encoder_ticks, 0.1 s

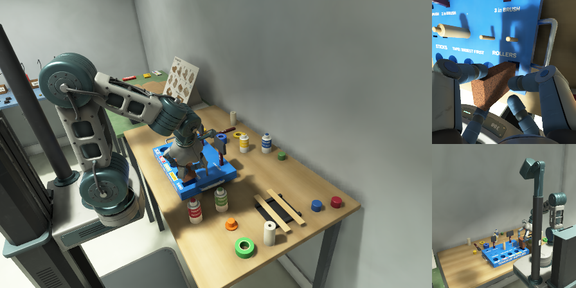R joints 80 -67 -6 139 -36 43 144, 341 -63 134, 7 43 -90, -65 -67 -37, 48, tips 0 -47 157, 21 0 151, 0 20 149, -48 0 157. Torso joints 573. Base. Camera 132 -776 676, 35 77 -53, 88 -46 -8
2959,1290,1978,3633,1638,2536,3682,48,0,-47,157,21,0,151,0,20,149,-48,0,157,573,0,0,2048

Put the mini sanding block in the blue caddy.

2955,1290,1989,3637,1654,2526,3664,33,0,-29,152,21,0,151,0,20,149,-19,0,149,573,0,0,2048
